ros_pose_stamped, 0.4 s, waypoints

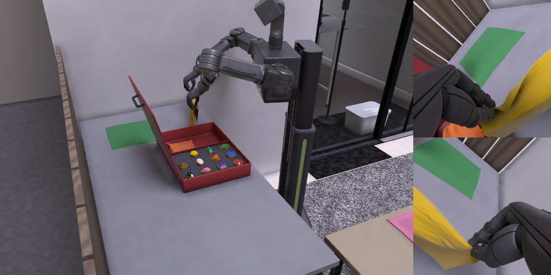R 461 -296 151, 1 0 -100, 100 7 1, 0, tips 13 32 104, 21 38 104, 3 39 105, -11 39 102, -23 40 92. L 446 -76 150, 1 0 -100, -100 -7 -1, 0, tips 14 -32 105, 21 -41 105, 3 -39 105, -11 -39 102, -23 -39 92. Base. Camera 457 1612 951, -4 -86 -51, -100 6 -2
right_pose: {position: {x: 0.4610, y: -0.2961, z: 0.1507}, orientation: {x: 0.681, y: 0.732, z: 0.004, w: 0.003}}
right_gripper: {position: 0.0000}
right_thumb: {thumb_x: 0.0126, thumb_y: 0.0320, thumb_z: 0.1039}
right_index: {index_x: 0.0214, index_y: 0.0384, index_z: 0.1043}
right_middle: {middle_x: 0.0029, middle_y: 0.0393, middle_z: 0.1050}
right_ring: {ring_x: -0.0109, ring_y: 0.0385, ring_z: 0.1018}
right_little: {little_x: -0.0229, little_y: 0.0400, little_z: 0.0918}
left_pose: {position: {x: 0.4456, y: -0.0758, z: 0.1504}, orientation: {x: -0.732, y: 0.681, z: -0.002, w: 0.004}}
left_gripper: {position: 0.0000}
left_thumb: {thumb_x: 0.0135, thumb_y: -0.0322, thumb_z: 0.1048}
left_index: {index_x: 0.0210, index_y: -0.0406, index_z: 0.1051}
left_middle: {middle_x: 0.0035, middle_y: -0.0390, middle_z: 0.1047}
left_ring: {ring_x: -0.0109, ring_y: -0.0387, ring_z: 0.1022}
left_little: {little_x: -0.0233, little_y: -0.0394, little_z: 0.0917}
base: {forward: 0.0000, left: 0.0000, turn_left: 0.000}

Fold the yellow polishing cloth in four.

right_pose: {position: {x: 0.4490, y: -0.2954, z: 0.1507}, orientation: {x: 0.695, y: 0.719, z: 0.002, w: 0.002}}
right_thumb: {thumb_x: 0.0145, thumb_y: 0.0495, thumb_z: 0.0969}
right_index: {index_x: 0.0166, index_y: 0.0298, index_z: 0.1006}
right_middle: {middle_x: 0.0037, middle_y: 0.0347, middle_z: 0.1026}
right_ring: {ring_x: -0.0109, ring_y: 0.0394, ring_z: 0.1017}
right_little: {little_x: -0.0236, little_y: 0.0401, little_z: 0.0917}
left_pose: {position: {x: 0.4436, y: -0.0757, z: 0.1504}, orientation: {x: -0.718, y: 0.696, z: -0.001, w: 0.004}}
left_thumb: {thumb_x: 0.0150, thumb_y: -0.0519, thumb_z: 0.0968}
left_index: {index_x: 0.0160, index_y: -0.0293, index_z: 0.0999}
left_middle: {middle_x: 0.0039, middle_y: -0.0351, middle_z: 0.1025}
left_ring: {ring_x: -0.0109, ring_y: -0.0391, ring_z: 0.1023}
left_little: {little_x: -0.0232, little_y: -0.0394, little_z: 0.0917}
